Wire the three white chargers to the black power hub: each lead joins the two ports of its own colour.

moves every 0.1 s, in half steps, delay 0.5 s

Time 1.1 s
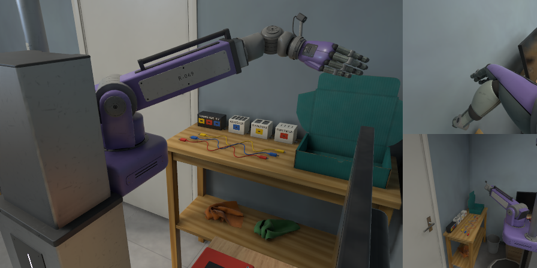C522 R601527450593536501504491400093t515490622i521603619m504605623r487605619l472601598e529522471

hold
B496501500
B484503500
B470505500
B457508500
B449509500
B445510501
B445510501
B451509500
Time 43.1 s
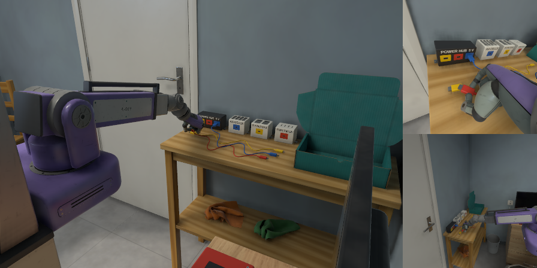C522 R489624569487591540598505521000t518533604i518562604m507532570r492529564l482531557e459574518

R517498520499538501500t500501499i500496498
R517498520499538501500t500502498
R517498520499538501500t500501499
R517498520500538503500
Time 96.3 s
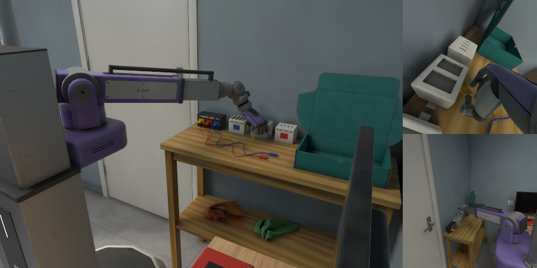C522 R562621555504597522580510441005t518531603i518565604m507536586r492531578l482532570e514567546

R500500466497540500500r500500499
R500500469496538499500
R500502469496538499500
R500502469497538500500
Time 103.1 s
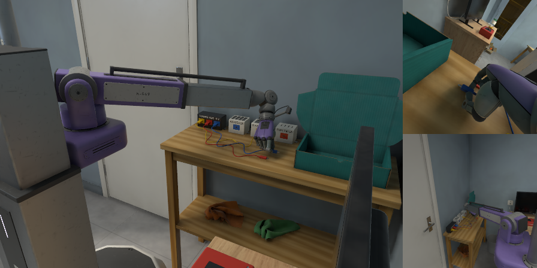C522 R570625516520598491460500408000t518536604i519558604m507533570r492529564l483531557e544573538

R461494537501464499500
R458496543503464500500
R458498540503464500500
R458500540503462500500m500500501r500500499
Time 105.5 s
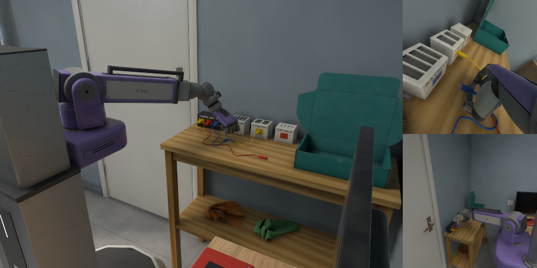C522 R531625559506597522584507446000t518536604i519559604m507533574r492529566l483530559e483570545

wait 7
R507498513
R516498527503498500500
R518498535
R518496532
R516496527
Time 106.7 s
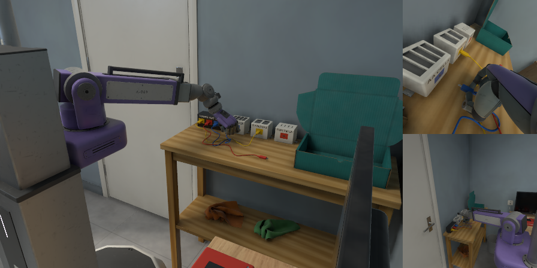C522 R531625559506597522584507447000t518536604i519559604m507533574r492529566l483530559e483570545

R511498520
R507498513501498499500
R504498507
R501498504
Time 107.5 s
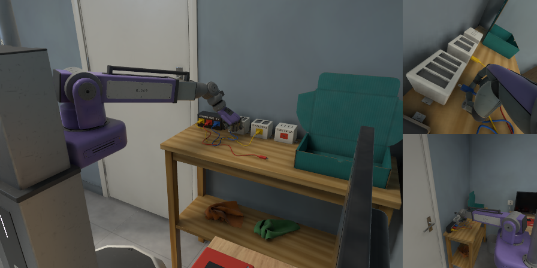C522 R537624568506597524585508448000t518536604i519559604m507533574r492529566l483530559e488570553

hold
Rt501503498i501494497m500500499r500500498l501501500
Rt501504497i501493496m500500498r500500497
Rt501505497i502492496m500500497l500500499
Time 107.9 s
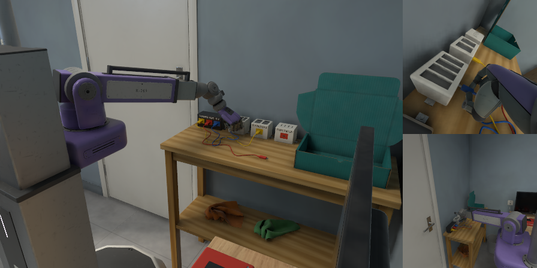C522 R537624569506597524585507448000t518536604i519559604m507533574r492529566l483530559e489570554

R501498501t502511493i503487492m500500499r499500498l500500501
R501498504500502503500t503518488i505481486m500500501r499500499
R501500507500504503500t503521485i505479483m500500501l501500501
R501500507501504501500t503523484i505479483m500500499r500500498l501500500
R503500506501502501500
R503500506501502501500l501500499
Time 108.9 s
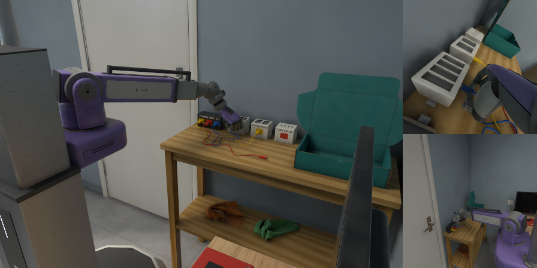C522 R537625570505597524584509446000t517537604i519557604m507533571r492529565l482531558e490570555

R504500510500500500500
hold
R503500508
R503500508
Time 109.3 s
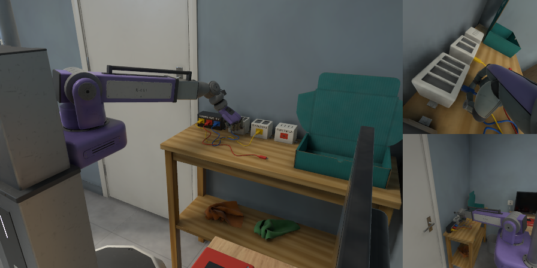C522 R538625570505597525583510445000t517537604i519557604m507533570r492529564l483531557e490570555

R506500508
hold
hold
hold
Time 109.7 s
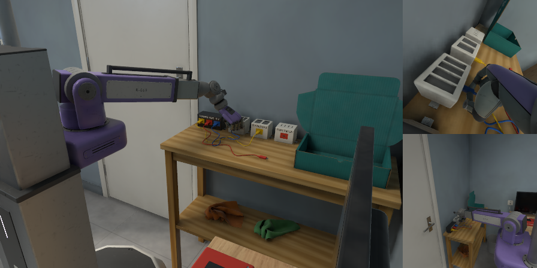C522 R538624571505597525583510445000t517537604i519557604m507533570r492529564l483531557e491570556

hold
R504502510
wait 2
R501500501t503512492i502488493
Rt501500500i501500500r500499500l500499500
R501502501t499499500i499501500r500500501l500500501
R500502500i499501500r500501500l500501500
Rt500499500r500501500l500501500
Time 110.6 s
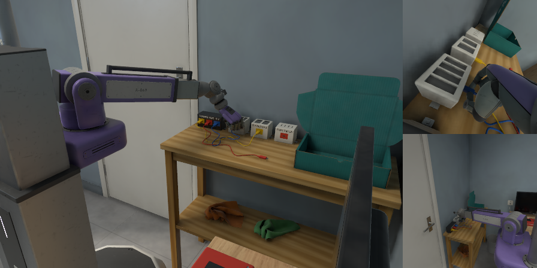C522 R538624571505597525583510445000t516537604i519558604m507533570r492529564l483531557e491570556

Rt500498500i499500500r500500499
R499500499t500494500i499504501m500500501r500500501l501500501
R497498497t500491500i498508501m500501508r500499505l501499505
R497498494t501494500m499501511r500499507l500500505
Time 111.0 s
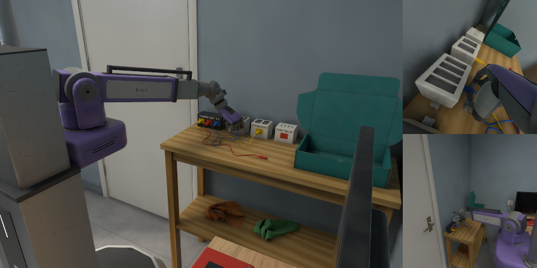C522 R538625571505597525583510445000t516536604i519560605m507533570r492529565l482530557e491570556

R497498494t501499500i499503500m499502511r499501509l500501509
R497500494m499503508l500501506
R497498494i500498500r499502506l500502507
Rm500501503r500501503l500500504
Rm500501503r500501502l500501504
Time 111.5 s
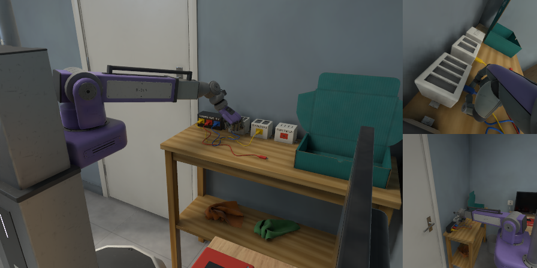C522 R538625571505597525583510445006t516529604i518565606m507533575r492529567l483530559e490570556

Rr500501501
Ri500500499
hold
hold
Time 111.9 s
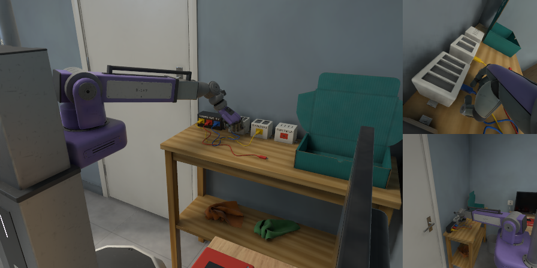C522 R537625570505597525583510445007t517529604i518567606m506536584r491530576l482532568e490570555

hold
R501486493500502500500
R503472486500506500500
R504470476499516501500
R507478467497526500500
R511486458497534500500
R511492452497538500500
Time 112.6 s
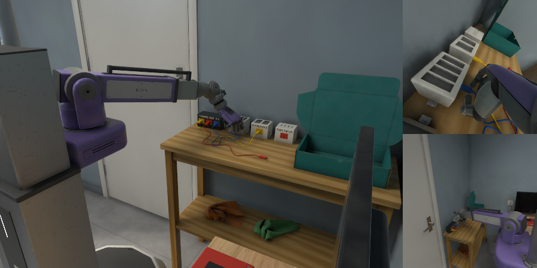C522 R537624569505597525583510445007t517529604i518566605m506536587r491532578l482532570e490569555

R513498450497538500500
R513502450497540500500
R513502450494538500500
R513502450494538500500
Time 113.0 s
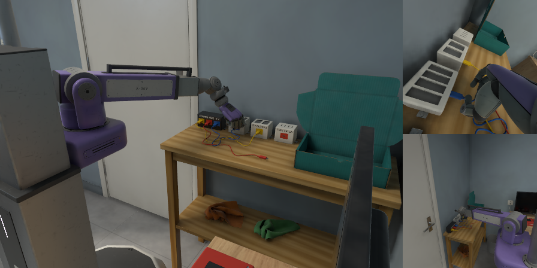C522 R539619563509597522572509432007t517529604i518566605m506536587r491532578l482532570e492565553

R513502450497538500500
R513502450497538500500
R511502452497538500500
R513502450496540501500
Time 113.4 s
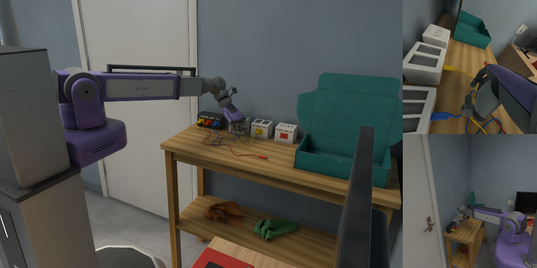C522 R542619552514598517550508414007t517529604i518566605m506536587r491532578l482532570e497566552

R514500452496540501500
R514500452494538500500
R513502450496538499500
R513502450497538500500
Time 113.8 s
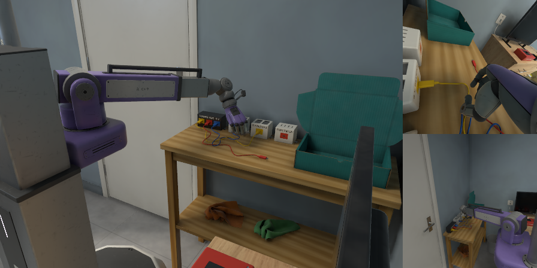C522 R545620542518598511525506403007t517529604i518566605m506536587r491532578l482532570e504567550

R513502450497538500500
R514502452497538500500
R514502452496538501500
R513502453496538501500
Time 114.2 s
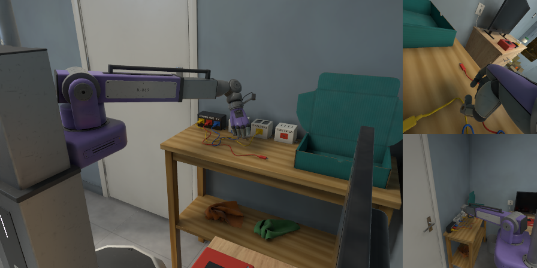C522 R548620532520598503497503400007t517529604i518566605m506536587r491532578l482532570e513568546

R511500455497534500500
R510500462497528500500
R506500477497516500500
hold
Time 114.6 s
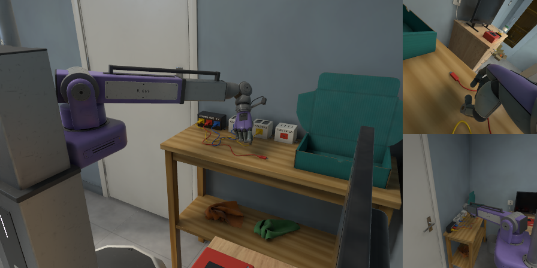C522 R550621521519598495469501405007t517529604i518566605m506536587r491532578l482532570e523569541

hold
R499498499
hold
hold
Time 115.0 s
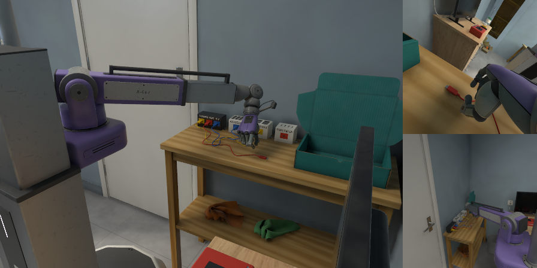C522 R553621513518598490451500413007t517529604i518566605m506536587r491532578l482532570e531570536

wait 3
R511510494501502499500
R521520490501506499500
R523524489
R521524490500504500500
R514524491500506500500
R510524493
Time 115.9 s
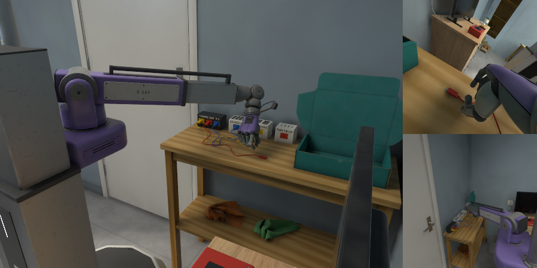C522 R553622513518598489451499413007t517529604i518566605m506536587r491532578l482532570e531570535

R506522497501504499500
R501518499
R500512500500502500500
hold
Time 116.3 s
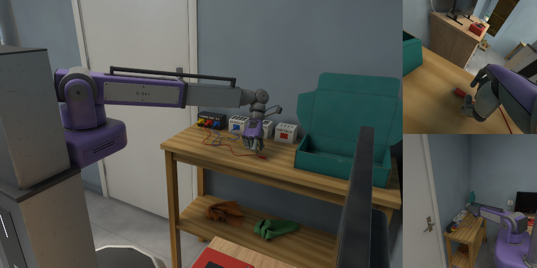C522 R558628511518598489447500415007t517529604i518566605m506536587r491532578l482532570e537575534

hold
Rt501499500
hold
Rt500503500i500497500
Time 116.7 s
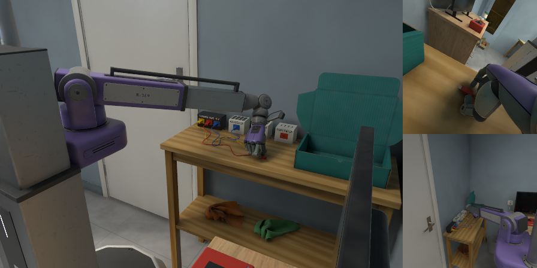C522 R559631510518598489446501416007t517529604i518566605m506536587r491532578l482532570e538579533

Rt500505500i501496500
Ri501496500
Ri501496499
Rt500502500i500495499
Rt500502500
Rt500499499i500499499
Rt500502498i500498498m500499497r500499497l501500499
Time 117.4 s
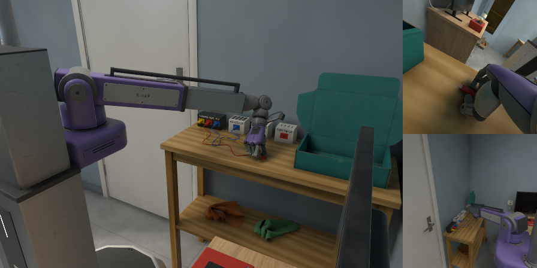C522 R559632510518598489445500416003t518532604i518563605m506536587r491532578l482532570e539579533

Rt500504497i501495497m500498496r500499496l501499496
Rm500498496r500499496
R499498499t500503499m500498496r500499496l502499496
Rt500501499i500497499m500498496r500499496l501499496
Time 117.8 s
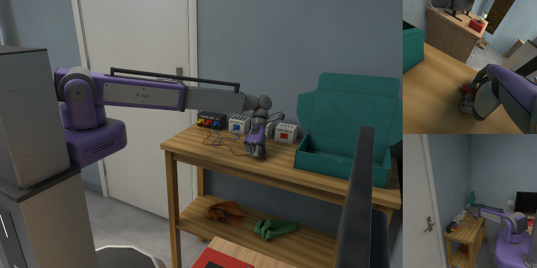C522 R559632510518598489445500416000t518534604i519560604m506536587r491532578l482532570e539579533

Rm500499496r500499496
Rt500501499m500499496r500499496l500500498
Rr500499496
hold
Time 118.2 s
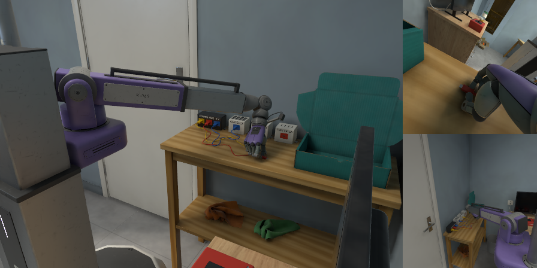C522 R559632510518598489445500416000t518535603i519560603m506534583r492531575l483531566e539579533

hold
hold
hold
hold
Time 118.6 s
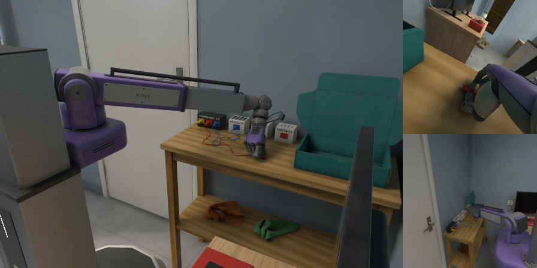C522 R559632510518598489445500416000t518535603i519560604m506533578r492529570l483531562e539579533

R500488500500498500500
R500476500500492500500
R499470499503482500500
R499472499503472500500
R501478501500470500500
R507484507500470500500
R514488511503468500500
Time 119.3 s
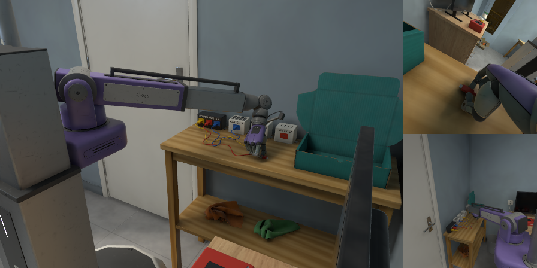C522 R559630510518598489447500415000t518535604i519560604m506533577r492529570l483531562e538577533

R517492514503464500500
R518494518501462499500
R520496520501460499500
R520498520503460500500
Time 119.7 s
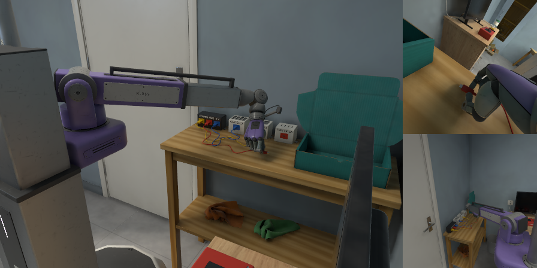C522 R559625511519598494465501406000t518535604i519560604m506533577r492529570l483531562e533573533

R520498517503462500500t500502499i501496498m500501499r500500498
R520498517503462500500t500503499i501495498m500500497r500500497l501500499
R520498517503462500500t500502499i501496498
R520498517503460500500t500501499
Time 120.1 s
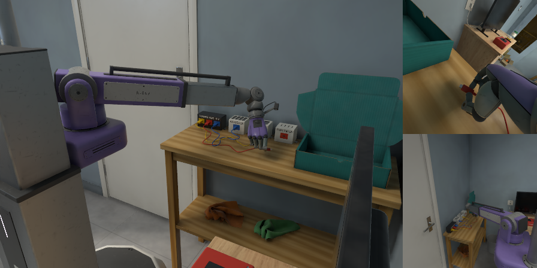C522 R564624515519598501492503400000t518535604i519560604m506533577r492529570l483531562e529571534

R521498518501460499500t500502498
R520498520501460499500m500500501l500500501
R518498518503462500500m501500500
R520498517504462499500t500503498i501495497m500500499r500500497l501500500
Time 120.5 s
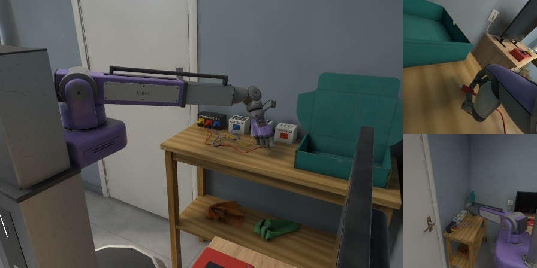C522 R568624519517598508520504402000t518535604i519560604m507533575r492529569l483531560e527571533

R521498515504462499500i501494497m500500497l501501499
R521498515503462500500t500504498m500500497r500500496l501501498
R521498518503460500500t500505497i501493497m500500497
R520498520503460500500t500504497i501494497r500500497l500500499
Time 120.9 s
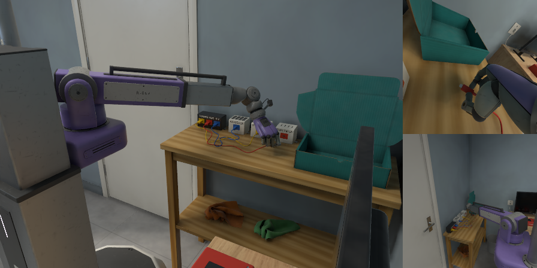C522 R572624523514598513547505412000t518535604i519560604m507533575r492529568l483530560e526570531

R520498517503464500500m500500498
R517498514501472499500t500505497
R513498510501480499500t500504497r499500498l501500500
R506498506501488499500t499502498i500496498
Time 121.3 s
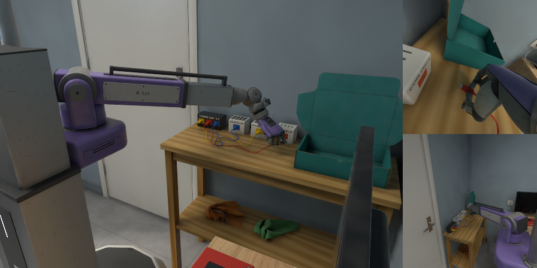C522 R577624528508598519572507431000t518535604i519559604m507533571r492529565l483531558e527570527

Rt499501499i500497499m500500503r499501500l501500502
Rm500500504r500501501l501500504
Ri501496498m500500505r500501502
Rr500500502l501500504
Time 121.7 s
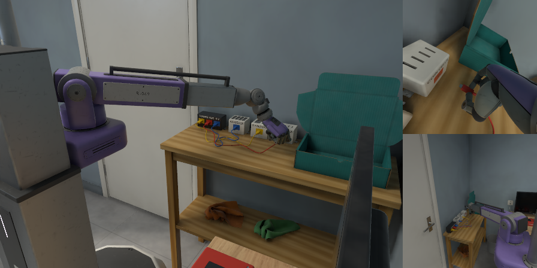C522 R580624530505598521583508445000t518535604i519559604m507533570r492529564l483531557e529570525

hold
hold
R499498501501500501500
hold
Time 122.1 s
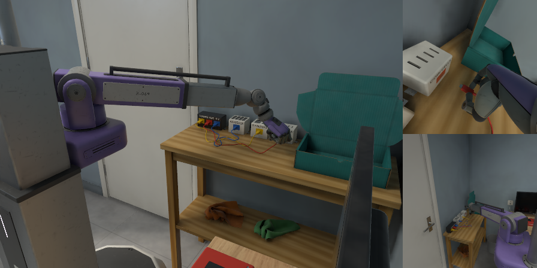C522 R581624531505598521584508447000t517535604i519560605m507533574r492530567l483531559e529570525

R497498500
hold
hold
hold
hold
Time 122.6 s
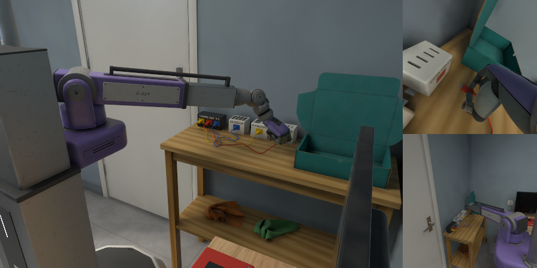C522 R581624531504597522584508447000t517535604i519560605m507533575r492529569l483531561e529570525

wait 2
R506498508
R513498518499498499500
R517498525
R520498528499498499500
R517498525
R514498523500498500500
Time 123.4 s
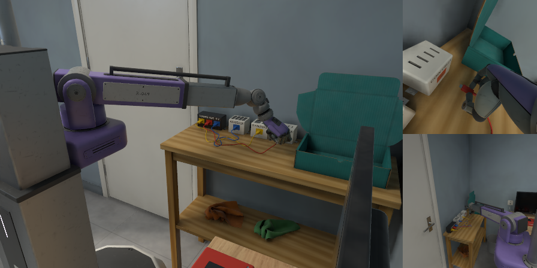C522 R581624532504597522584508447000t517535604i519560605m507533575r492529569l483531561e529570525

R509498517
R507498513
R504498507
R503498506
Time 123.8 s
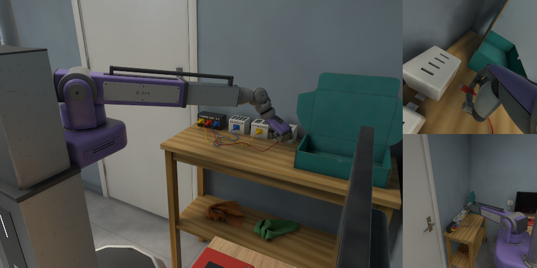C522 R585624537504598521585507448000t517535604i519560605m507533575r492529569l483531561e533570530

R501498504
R501498504
R501498504
R501498504
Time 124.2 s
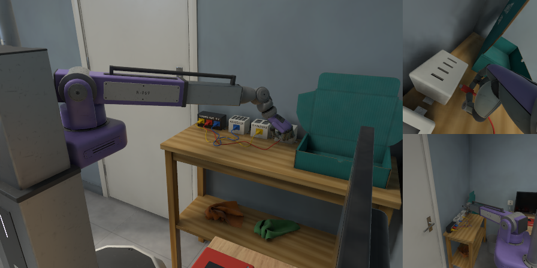C522 R587624540504598521585508449000t517535604i519560605m507533575r492529569l483531561e535570533

Rt501501499m500501501
Rt501502498
Ri501495497m500500498r500500497l501500499
Rt501503498i501494497m500499496r500500496l500500498
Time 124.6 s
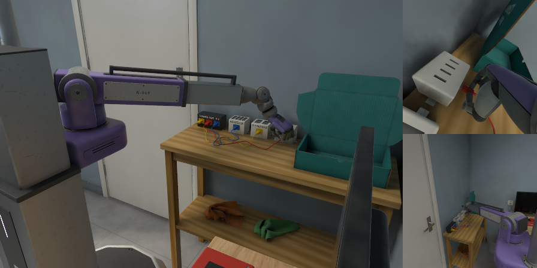C522 R587624541504598521585507449000t517535604i519560605m507533575r492529569l483531561e536570533

Rt501504498m500499496l500500498
R501498501t502510494i502488493m500500499l501500500
R503500506501502501500t503517489i504482487
R501500507501504501500t503521486i505479484m500500499r499500498l501500500
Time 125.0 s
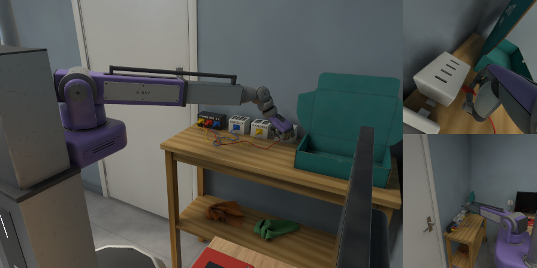C522 R587624541504598521585507449000t517535604i519560604m507533576r492529568l483531561e536570534

R501500507t504522485i505479484
R501500507500502503500t504523484m500500498r499500497l500500499
R501500507500504503500
R503500508
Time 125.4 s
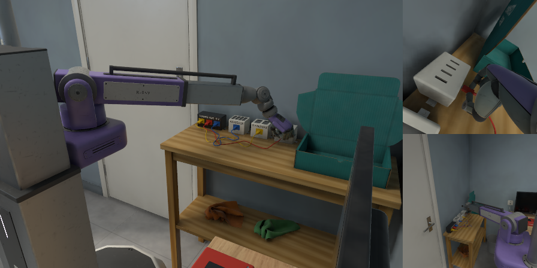C522 R587624541504598522585508448000t517535604i519558604m507533572r492529566l483531559e536570534

R504500510
hold
R504502510
R503502508
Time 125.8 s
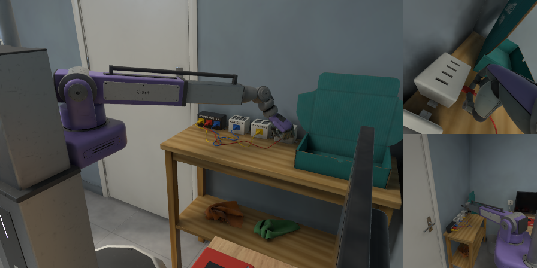C522 R588624542503597522584509446000t516536604i519558604m507533571r492529564l482531557e537570535

R503500508
R504502510
hold
R504502510
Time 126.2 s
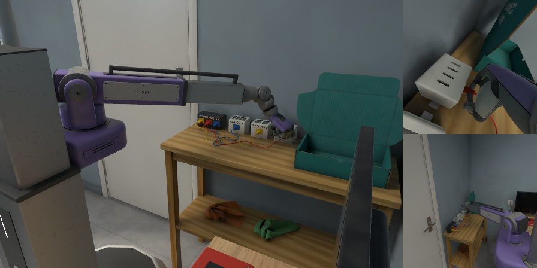C522 R588624542503597522583509445000t516536604i519559604m507533571r492529564l482531557e538570535

hold
R506502511
hold
R504502510
hold
R504502510t507522483m500500499
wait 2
R500500503t504513492i502489493r500500499
